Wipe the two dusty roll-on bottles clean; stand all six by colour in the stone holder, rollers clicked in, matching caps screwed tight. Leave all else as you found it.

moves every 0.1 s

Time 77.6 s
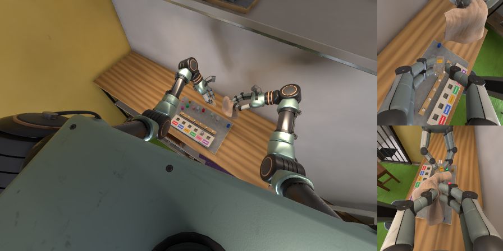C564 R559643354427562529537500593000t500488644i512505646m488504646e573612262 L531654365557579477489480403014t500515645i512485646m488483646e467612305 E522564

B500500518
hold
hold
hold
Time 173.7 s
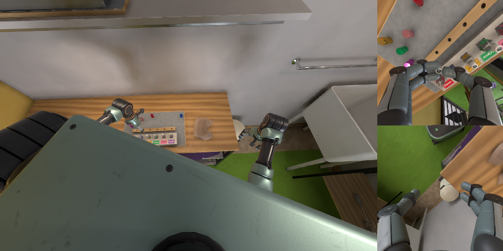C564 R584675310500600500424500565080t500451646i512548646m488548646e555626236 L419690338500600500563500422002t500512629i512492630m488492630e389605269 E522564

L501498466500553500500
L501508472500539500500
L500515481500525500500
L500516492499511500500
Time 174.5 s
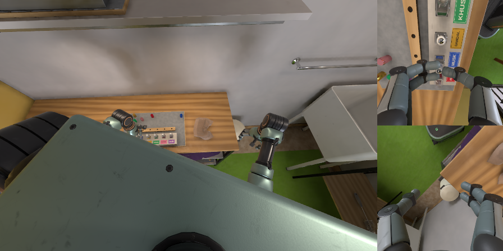C564 R584675310500600500424500565080t500451646i512548646m488548646e555626236 L420695326500600500505500400002t500512629i512492630m488492630e388605261 E522564

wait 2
L500501500t500500499i500500499m500500499
Lt500504500i500495500m500495500
Lt500506500i500491500m500491500
Lt500506501i500491501
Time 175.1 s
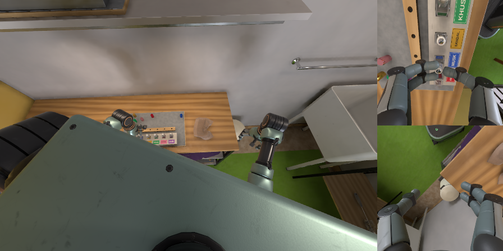C564 R584675310500600500424500565080t500451646i512548646m488548646e555626236 L420695326500600500506500400009t500515629i512489630m488489630e388605261 E522564

Lt500504500m500494500
hold
Li500499500m500499500
hold
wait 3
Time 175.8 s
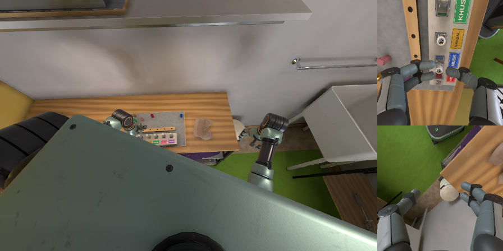C564 R584675310500600500424500565080t500451646i512548646m488548646e555626236 L420695326500600500506500400019t500519629i512483631m488483630e388605261 E522564

L500499499
L500495499
L500492498
L501494492
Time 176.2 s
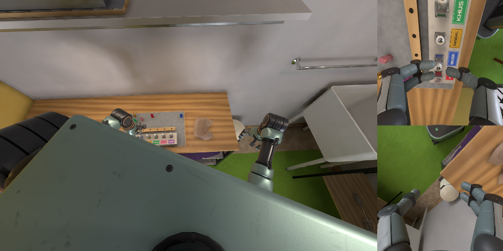C564 R584675310500600500424500565080t500451646i512548646m488548646e555626236 L420693325500600500506500400019t500519629i512483631m488483630e387603261 E522564

L501499487
L500503490
L500505496
L500507499
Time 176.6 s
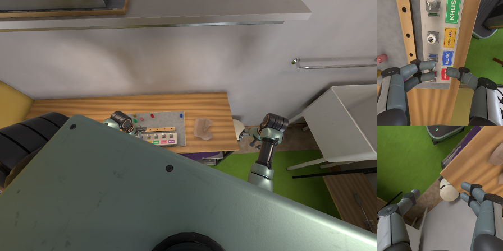C564 R584675310500600500424500565080t500451646i512548646m488548646e555626236 L420694322500600500506500400019t500519629i512483631m488483630e386602259 E522564

L500508500
L499510499
L499513498m500499502
L498516498i500498503m500497503
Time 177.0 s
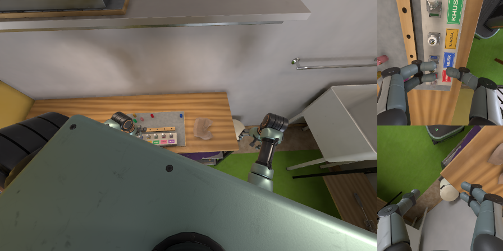C564 R584675310500600500424499565080t500451646i512548646m488548646e554626237 L420696324500600501505501400015t500519629i512486626m488486626e387603259 E522564

L497517497m500496505
L497517496i500495507m500494508
Li500494508m500493509
Li500492510m500491511
Li500491510m500490512
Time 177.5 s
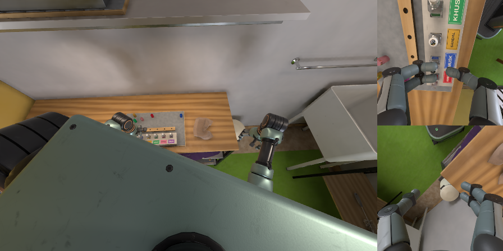C564 R584675310500600500424499565080t500451646i512548646m488548646e554626237 L420696324500600503505503400014t500518629i512487625m488488624e387604259 E522564

Li500490511m500489513
Li500489512m500487514
L497515495i500488512m500486514
L496505496i500487512m500485514
